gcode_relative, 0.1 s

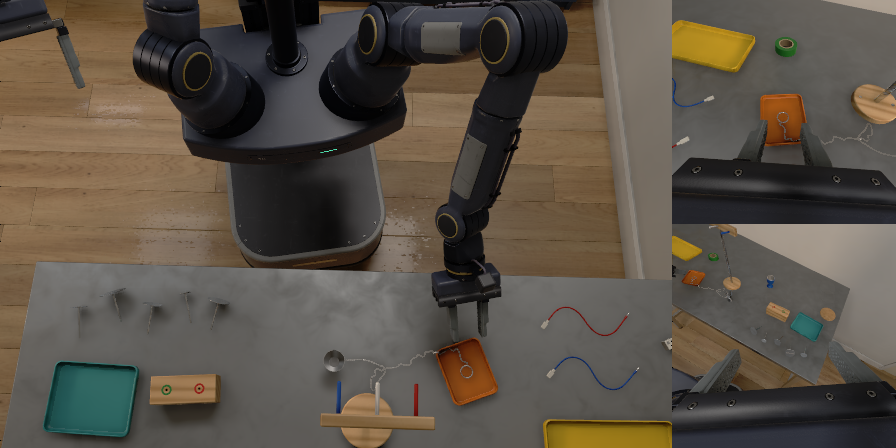R 216 -355 451, 75 12 -65, 35 -91 24, 110. L 589 259 96, 76 2 -65, 3 -100 0, 40. Camera 703 1 1191, -30 4 -95, 14 99 0

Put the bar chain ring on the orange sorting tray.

T2 G91 G1 X-2.9 Y-0.1 Z3.0 A0.0 B-0.3 C-0.2 S40.4
